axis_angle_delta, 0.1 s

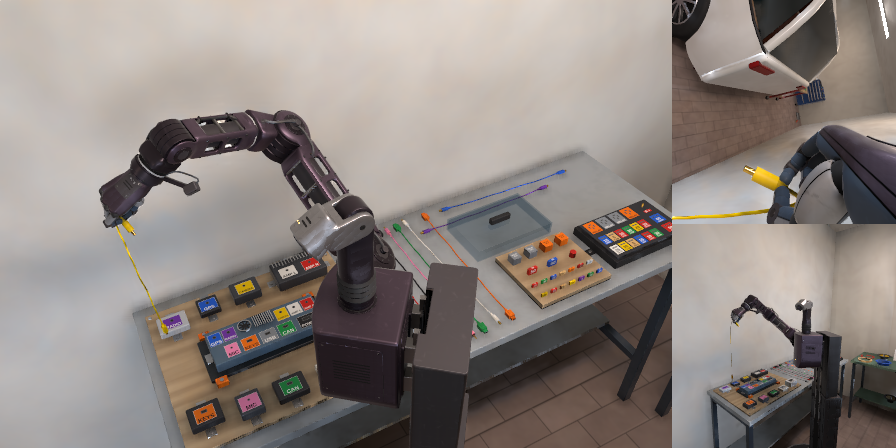R 520 -54 566, 48 -17 -86, 44 90 7, 0, tips 14 31 90, 16 44 91, 5 38 53, -8 35 47, -18 36 43. Base. Camera -130 707 1311, 21 -72 -65, -97 -24 -6

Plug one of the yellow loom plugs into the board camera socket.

position: 0.0 0.0 0.0; thumb: 0.2 1.1 -0.6; index: 0.2 -0.9 -0.5; ring: 0.0 0.0 0.0; little: 0.0 0.0 0.0
base: 0.0 0.0 0.0
